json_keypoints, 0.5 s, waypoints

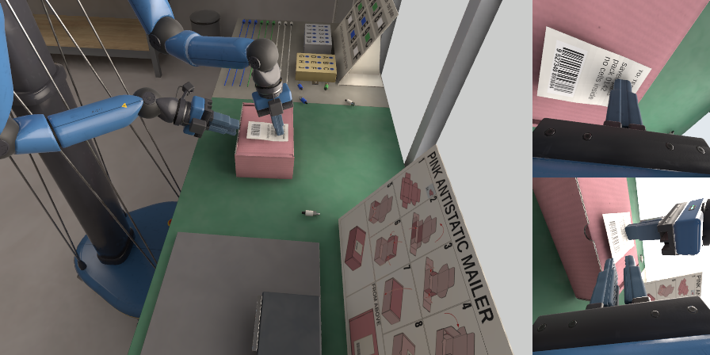R 426 -52 122, 90 18 -40, 41 1 91, 13. L 549 -17 96, 21 1 -98, 93 29 20, 0. Base. Camera 569 -814 731, -5 69 -72, 100 8 1
{"right": {"points": [318.5, -73.3, 169.9, 419.4, -51.9, 106.3, 433.0, -51.5, 136.7]}, "left": {"points": [523.2, -17.8, 213.5, 558.0, -14.2, 98.2, 539.3, -20.1, 94.1]}, "base": [0.0, 0.0, 0.000]}

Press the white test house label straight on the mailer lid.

{"right": {"points": [319.4, -158.8, 225.9, 412.5, -138.4, 151.0, 429.4, -137.8, 179.6]}, "left": {"points": [500.9, -18.4, 223.8, 535.5, -15.0, 108.5, 516.4, -21.0, 104.4]}, "base": [0.1, 0.0, 0.000]}
